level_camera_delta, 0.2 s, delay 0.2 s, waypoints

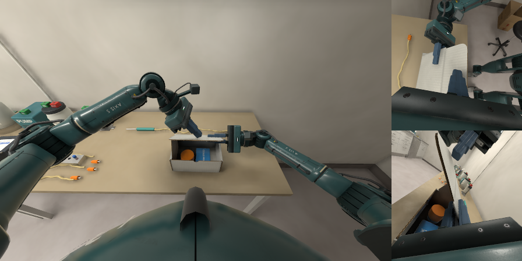R 62 414 370, -100 6 7, 0 -75 66, 10. L 7 326 314, 58 81 -9, -16 0 -99, 0. Base. Head 0 45. Camera 588, 0 70 71, 100 0 0

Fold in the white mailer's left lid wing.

R500499500501500500497 L502525482500485495500 B500500500 E500500
